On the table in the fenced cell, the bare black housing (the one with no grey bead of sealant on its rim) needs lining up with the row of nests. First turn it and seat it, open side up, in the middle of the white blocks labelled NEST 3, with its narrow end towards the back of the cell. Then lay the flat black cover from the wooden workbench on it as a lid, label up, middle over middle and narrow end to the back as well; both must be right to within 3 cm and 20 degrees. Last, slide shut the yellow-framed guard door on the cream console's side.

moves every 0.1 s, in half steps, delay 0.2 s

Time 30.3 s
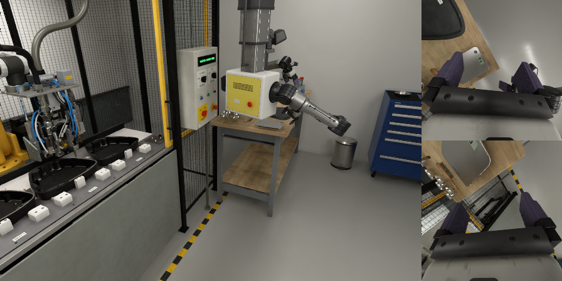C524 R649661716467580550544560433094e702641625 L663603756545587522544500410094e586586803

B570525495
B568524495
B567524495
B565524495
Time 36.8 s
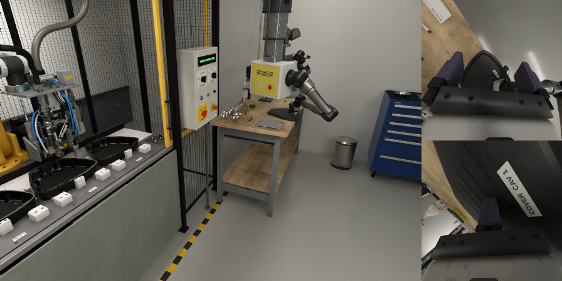C524 R689689834472578556535562430000e737660734 L720603861546587519539500408094e644586908

hold
R503510497
R503498499500500500500
R511482493498502499500
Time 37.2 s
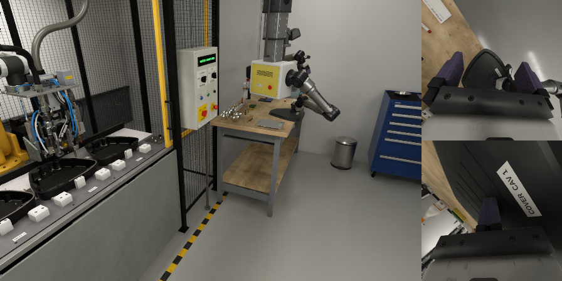C524 R691689833472578555535562430000e738660733 L720603861546587519539500408094e644586908

R526464488501500498540
R544460478505490504540
R557466472513480511540
R567478469518476515540
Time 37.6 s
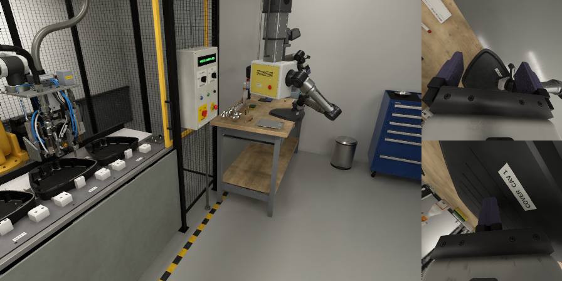C524 R698683830468576556536565433009e741655729 L720603861546587519539500408094e644586908

R565488468520474516539
R566492471520474516500
R566494471520474516500
R567492469520474516500
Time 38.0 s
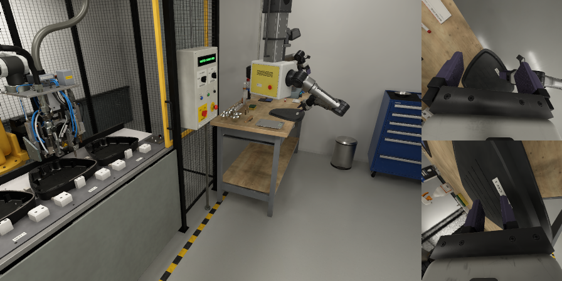C524 R712680823449564558539577450045e747643717 L720603861546587519539500408094e644586908

R560494469519474518500
R550500474520474520500
R537508480522476521500
R519520490521480525500
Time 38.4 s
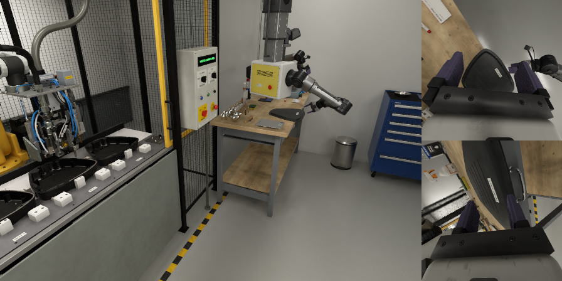C524 R724679817431547555536588469052e746641712 L720603861546587519539500408094e644586908

R503530497520482527500
R494536500518484528500
R489538500518484528500
R489538500518486528500
